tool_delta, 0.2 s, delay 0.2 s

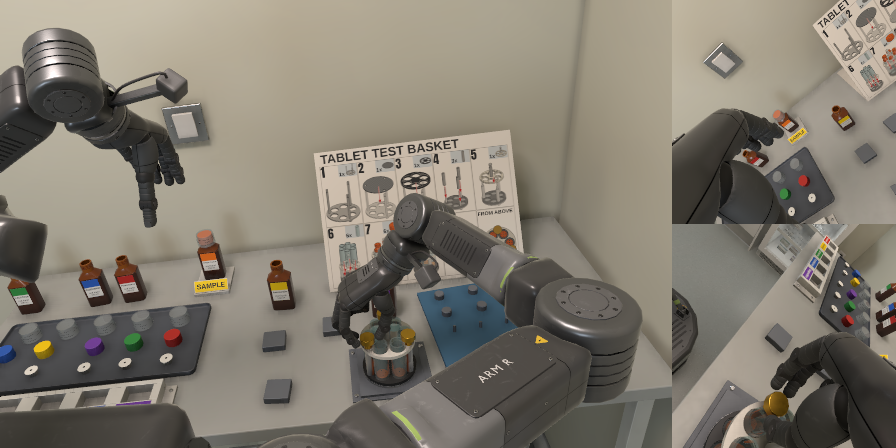R -19 611 657, 0 100 0, -100 0 -8, 24, tips 15 27 124, 24 66 126, 6 67 125, -10 41 63, -22 40 57. L -271 314 641, 0 100 0, -2 0 -100, 96, tips 15 12 123, 21 -106 124, 4 -106 125, -13 -107 122, -28 -104 102. Base. Camera 721, -6 51 86, 99 11 0

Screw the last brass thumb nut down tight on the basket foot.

R499501501500500522495t501504500i500497500m500497500r500500502l501500502 L500499500 B500500500
